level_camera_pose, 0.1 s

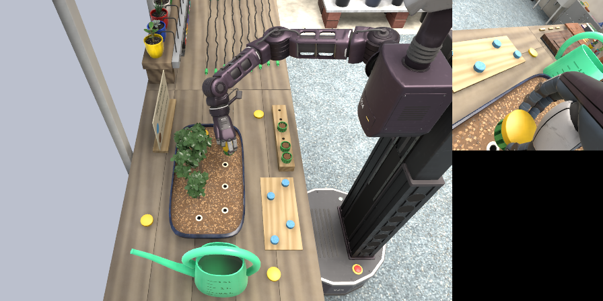R 5 897 689, 1 100 0, 31 0 -95, 35, tips 12 15 104, 20 62 105, 6 62 105, -8 34 48, -18 34 43. Base. Camera 1060, 0 80 60, 100 1 0
R501724422501600500531500405035t500500500i500500500m500500500r500500500l500500500 B500500500

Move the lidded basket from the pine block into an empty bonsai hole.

R498724420500600500527500404020t501517496i499492498m500491497
